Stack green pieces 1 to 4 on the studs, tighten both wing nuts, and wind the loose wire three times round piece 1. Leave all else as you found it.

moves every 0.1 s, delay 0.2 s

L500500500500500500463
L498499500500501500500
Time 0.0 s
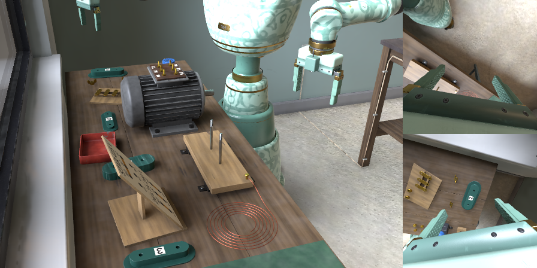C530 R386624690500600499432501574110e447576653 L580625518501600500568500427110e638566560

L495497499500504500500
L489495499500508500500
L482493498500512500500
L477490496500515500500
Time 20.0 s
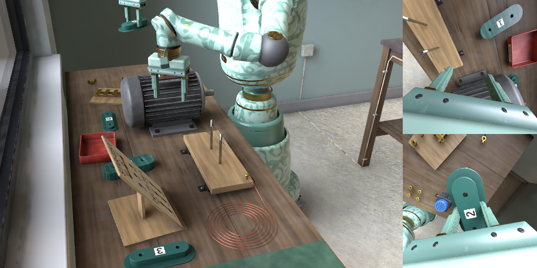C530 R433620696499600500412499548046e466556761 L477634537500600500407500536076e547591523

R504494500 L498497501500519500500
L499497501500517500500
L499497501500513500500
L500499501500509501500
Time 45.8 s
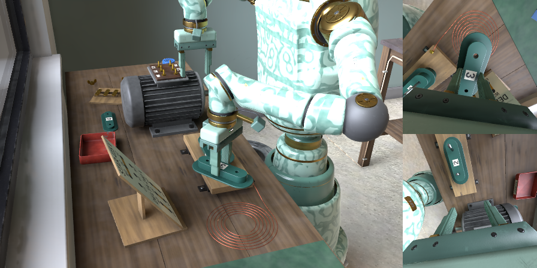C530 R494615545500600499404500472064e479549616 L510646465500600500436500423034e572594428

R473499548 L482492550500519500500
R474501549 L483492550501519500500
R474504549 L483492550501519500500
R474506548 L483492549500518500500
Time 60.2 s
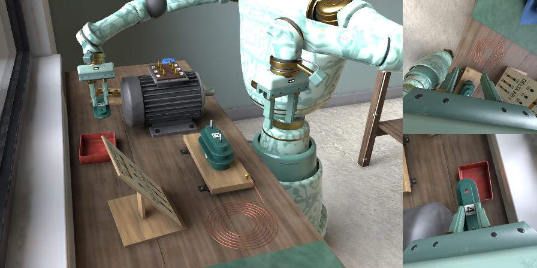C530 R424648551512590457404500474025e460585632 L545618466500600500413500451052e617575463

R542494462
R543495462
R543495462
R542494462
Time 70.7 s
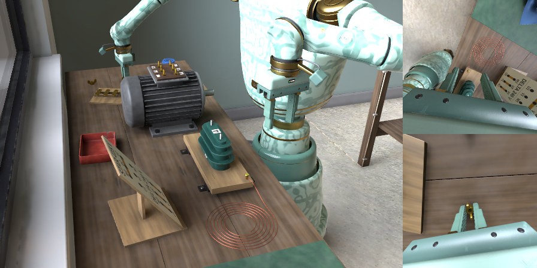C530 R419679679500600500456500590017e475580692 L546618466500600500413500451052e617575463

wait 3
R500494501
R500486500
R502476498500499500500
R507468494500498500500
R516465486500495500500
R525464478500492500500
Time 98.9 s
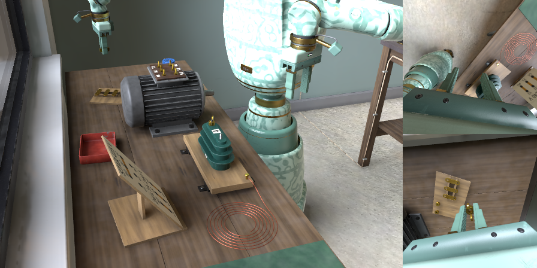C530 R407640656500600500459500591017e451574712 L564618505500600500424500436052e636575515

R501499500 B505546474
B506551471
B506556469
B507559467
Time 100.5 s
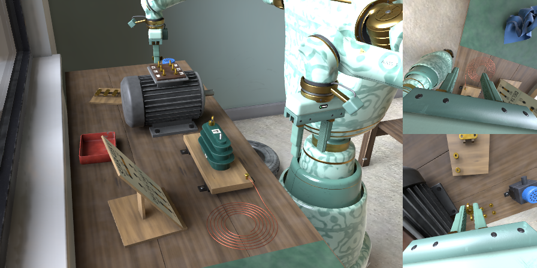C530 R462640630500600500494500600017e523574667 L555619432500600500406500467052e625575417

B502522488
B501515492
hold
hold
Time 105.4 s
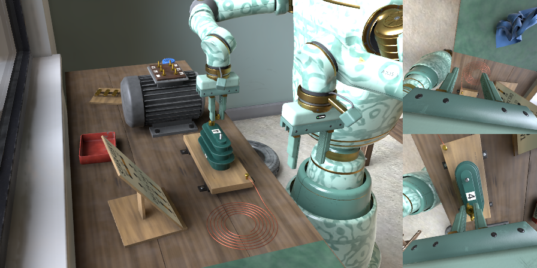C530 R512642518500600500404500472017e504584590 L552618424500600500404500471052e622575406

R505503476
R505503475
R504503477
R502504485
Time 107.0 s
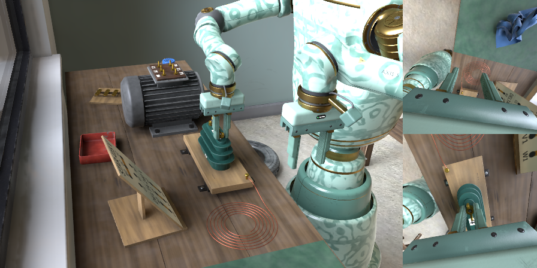C530 R514649504500600500404500472034e508588576 L552619424500600500404500472059e621575406

R500498500 L496507507500516500500
R500494500 L496508508500518500500
R499490500 L495508509500518500500
R498491495 L495509509500519500500
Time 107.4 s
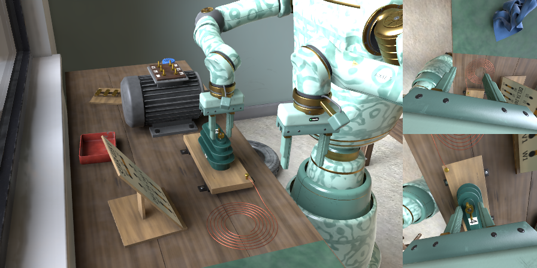C530 R514648504500600500404500472036e508588576 L550622427500600500400500494062e619577406

R497495489 L495509509500519500500
R496498485500498500500 L495508509500519501500
R494499485500497500500 L495508509500519501500
R490500489500497500500 L495508509500519500500
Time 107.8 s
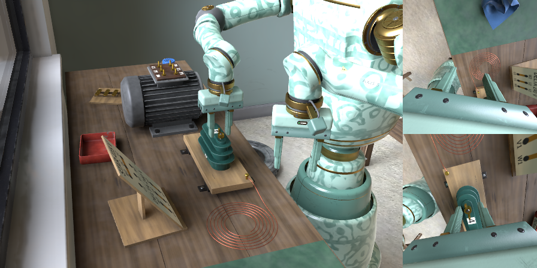C530 R513645500500600500404500471036e509586573 L548626431500600500402500522062e616580406

R487500495500497501500 L495508508500519500500
R484500502500497501500 L494509508500519500500
R484500508499497501500 L494509509500518500500
R487500515499497500500 L495508509500518500500
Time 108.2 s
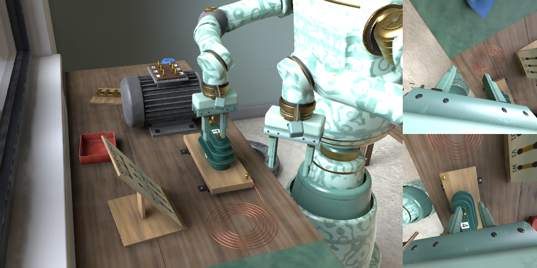C530 R508645497500600500406500467036e510587570 L546629434500600500413500549062e612584407

R492499519500497500500 L495508509500519501500
R498499519500496501500 L495508509500519501500
R505500517500496501500 L495508509500519500500
R511500512500497500500 L495508509499519500500
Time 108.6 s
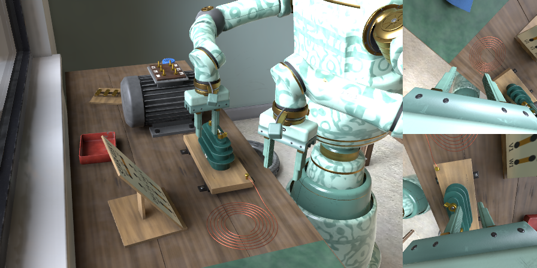C530 R504645504500600499407500462036e507587577 L543633438500600500430500571062e609588408

R514500506501497499500 L495509509499519500500
R516500499501496499500 L495509509500519500500
R517500493500496500500 L495508508500518500500
R515499487500497500500 L495508508500518500500
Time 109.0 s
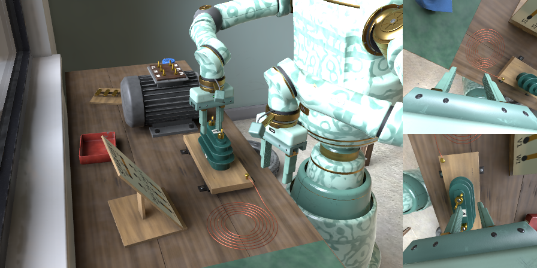C530 R509646507500600500409500458035e506587579 L541637442500600500453500588062e605593409

R512499482500497500500 L495508509500519501500
R506499480500497500500 L496509508500519501500
R500500481500497500500 L496508508500519500500
R493500486500497500500 L495508508500519500500
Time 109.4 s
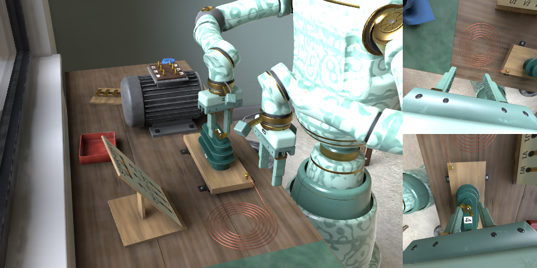C530 R514646500500600500411500453036e509587573 L538641446500600500480500598062e602597411

R488499491499497500500 L494508509500519500500
R484499498499497500500 L494509509500518500500
R483500505500496500500 L495509509500518500500
R485500512500496500500 L495508509500518500500
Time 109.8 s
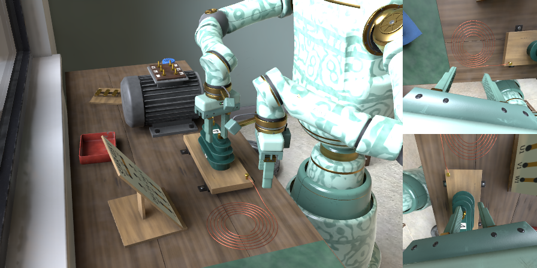C530 R509646496500600500414500449036e510588569 L536645449500600500508500600062e598602414

R489500516500497501500 L495507508500517501500e495514508
R494500518500497501500 L496506506500513501500
R501500518500497500500 L498504504500509500500
R508499514500497500500 L499501502
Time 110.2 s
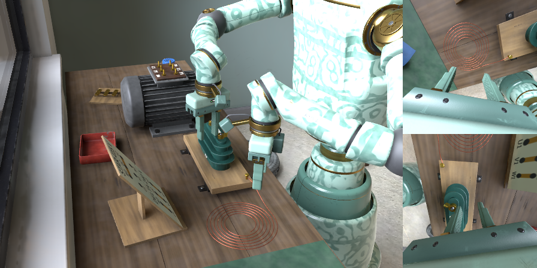C530 R504646502500600500416500445036e508588575 L534649452500600500532500595062e596607417

R512499509500496500500 L500500501500501500500
R516500503500496500500
R519500497500497500500
R518500491501497499500
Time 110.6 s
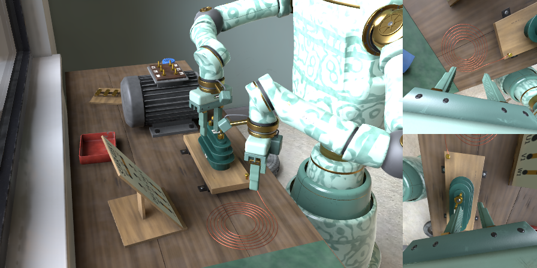C530 R509646506499600499419499441035e507589579 L534649453500600500535500594062e596607417

R515499485501497499500
R510499481500497500500 L501499500
R504499481499497500500
R496500485499496500500
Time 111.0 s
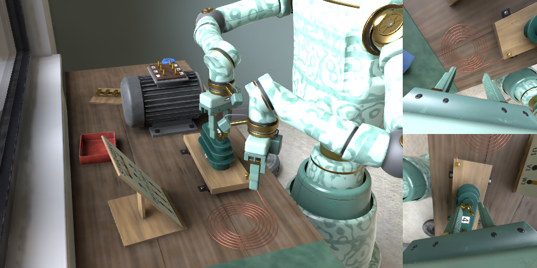C530 R514646500500600500422500437036e509588573 L534649453500600500535500594062e596607417

R490500489500496500500
R485499494500497500500
R483499500500497500500
R483500508499497501500
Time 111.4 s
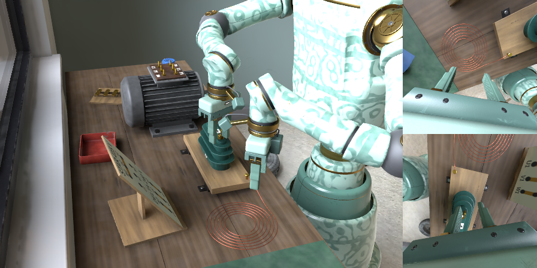C530 R511646495500600500426501433036e511589568 L534649453500600500535500594062e596607417

R486500513499497501500
R490500517500497501500
R496500518500497500500e495505517
R504500515500496500500
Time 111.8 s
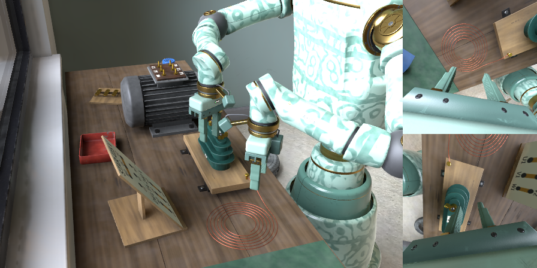C530 R505646500500600500429500430036e509589573 L534649453500600500535500594062e596607417

R510500512500496500500
R514500507501497500500
R517499502501497500500
R519499494500496500500
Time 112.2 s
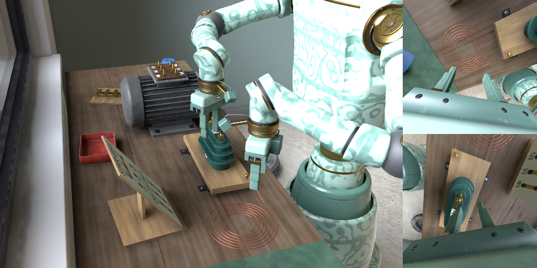C530 R508646505500600500432500427035e508591578 L534649453500600500535500594062e596607417

R518499489500497500500
R515500484500497499500
R509500484500497499500
R503500495
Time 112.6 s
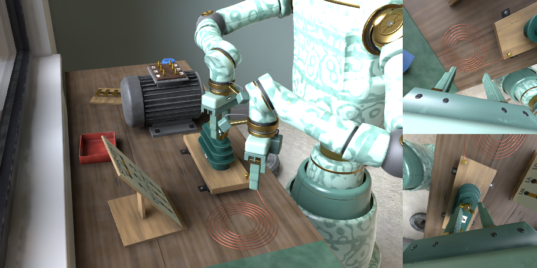C530 R515646501499600500436500423036e509591573 L534649453500600500535500594062e596607417

R500501508
R497503514
R496505513
R497504508
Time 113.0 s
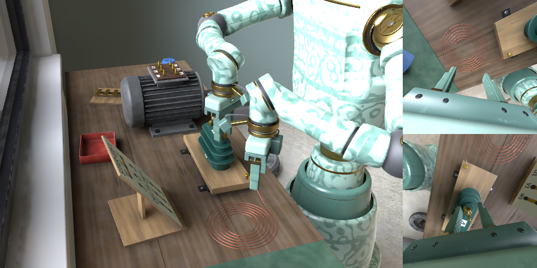C530 R515647502500600500437500422036e509591574 L534649453500600500535500594062e596607417

R498502504
hold
R500500501
R500500500500500500464
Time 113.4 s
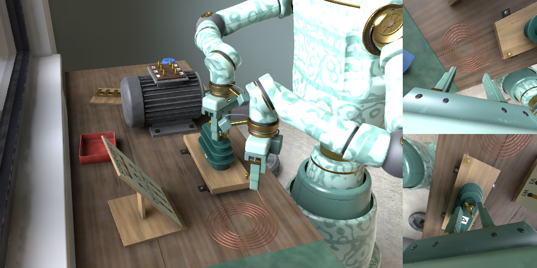C530 R514648504500600500437500422036e509592577 L534649453500600500535500594062e596607417

hold
hold
hold
hold
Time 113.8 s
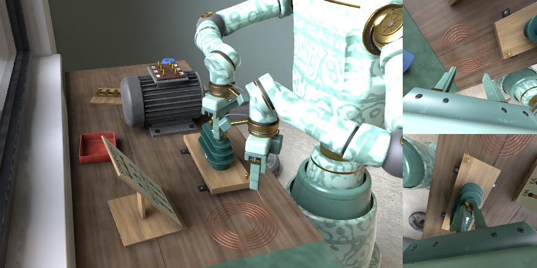C530 R514648504500600500437500422017e509592577 L534649453500600500535500594062e596607417

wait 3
R500499500500510500500
R500499500500521500500
R500499500500534500500
R500499500500543500500
R500499500500548500500
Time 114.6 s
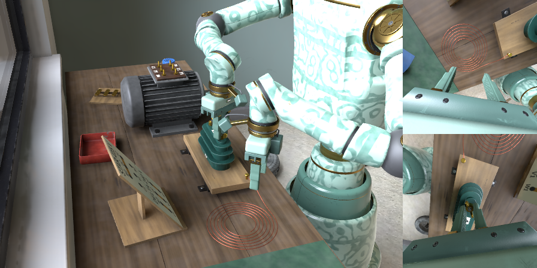C530 R514648504500600500422500437017e508590577 L534649453500600500535500594062e596607417

R500499499500549500500
R500499499500549501500e498491499
R499499500500549501500
R499499501500549500500
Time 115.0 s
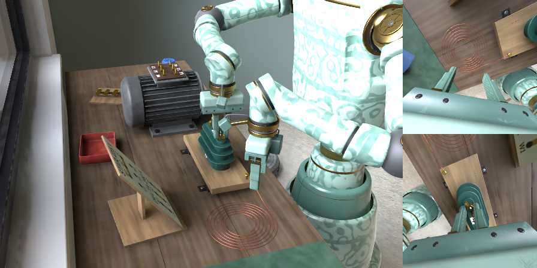C530 R514648504500600500400500501017e507586576 L534649453500600500535500594062e596607417

R499499501500548500500
R499499501500540500500
R500499501500530500500
R500499501500518500500
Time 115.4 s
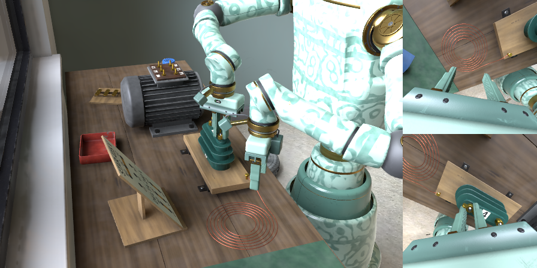C530 R514648504500600500423500564017e507582576 L534649453500600500535500594062e596607417

R499499500500509500500
hold
hold
R499499501500502501526
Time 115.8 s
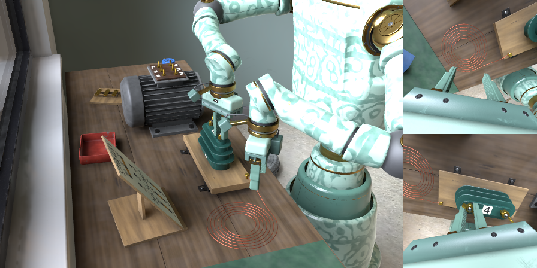C530 R514648504500600500435500576018e506581575 L534649453500600500535500594062e596607417

R499499501500499501500
R500500501500493500500
R501500500500489500500
R501500500500490500500
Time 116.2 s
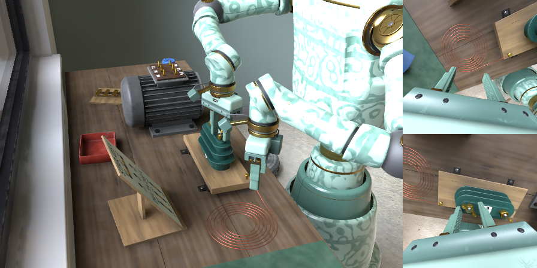C530 R514648504500600500433500575044e506581576 L534649453500600500535500594062e596607417

R501499500500492500500
R500496500500494500500
R500493500500494500500 L500500501
R500487501500490500500 L500504502
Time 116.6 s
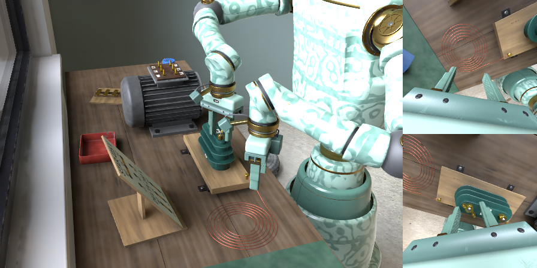C530 R514648504500600500423500564044e506581576 L534649453500600500535500594062e596607417

R500482504500486500490 L499510504
R496480514500485500500 L498518508
R492480526500485500500 L497525511
R489479537500486500500 L497528512
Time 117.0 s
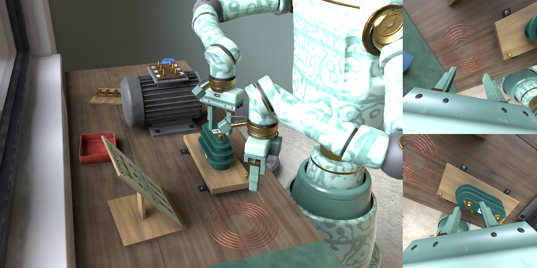C530 R514642506500600500414500551033e505578579 L533652454500600500535500594062e595610419

R488479543500486500500e493492542 L497529512
R488479545501487500500e495493545 L497529512
R487480546501487500500 L497528512
R487480546501487500500 L497526511
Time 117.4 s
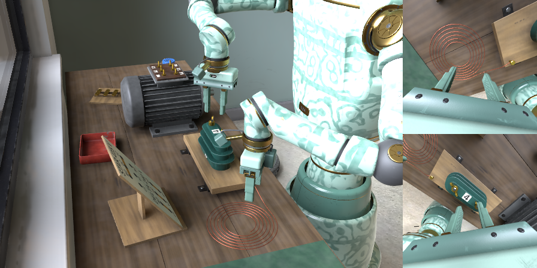C530 R509633521500600499405500531034e502574597 L532664459500600500535500594062e595619425

R487479546501486500500 L498522508
R487479546501486500500 L499518504
R487479545501487499500 L500515502e504510508
R487479545501487499500 L500512500
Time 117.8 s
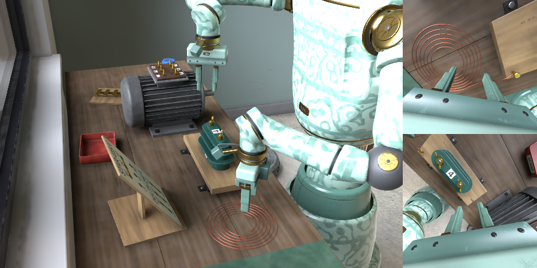C530 R504624541499600499401499512034e504570616 L531675463501600500535500594062e595624430

R487480546501487500500 L500509500500500501460
R487480546501487500500 L500505500500500501460
R487479545501487500500 L501501500500500500460
R488481541501488500500 L501501500500500500490
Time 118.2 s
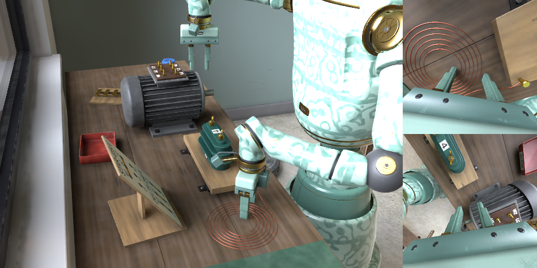C530 R498616560500600499400500492034e510567634 L531680463500600500535500594031e596627431

R490484535501489500500 L500501500500500500491
R492489525501492500500 L500501498499500500494
R495493515501496500500 L500501499500500500494
R498496507
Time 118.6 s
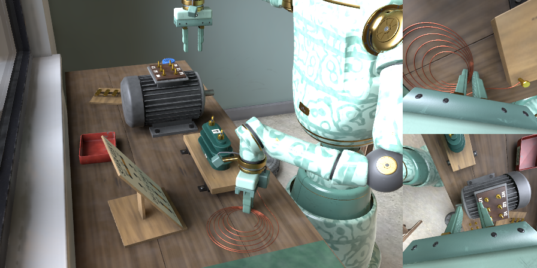C530 R494608577499600499403499475034e517566645 L531680463500600500535500594006e596627431

R499498502500500500500
R500500500
L500501500500500500490
hold
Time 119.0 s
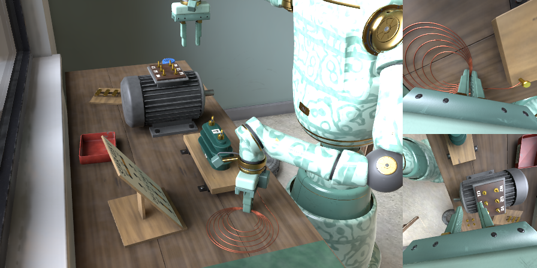C530 R493607579500600500404500472034e517566646 L531680463500600500536500593006e596627431

hold
R496500503 L498495499
R493500505 L496487498500499500500
R492499507 L493474497500497500500
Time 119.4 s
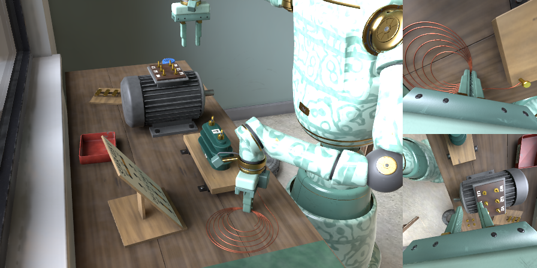C530 R492607580500600500404500473034e518566647 L531679463500600500536500593004e596626431

R493499507 L490463496500496500500
L488455494500496500500
R499500501 L487452494500496500500
L485451495500495499500
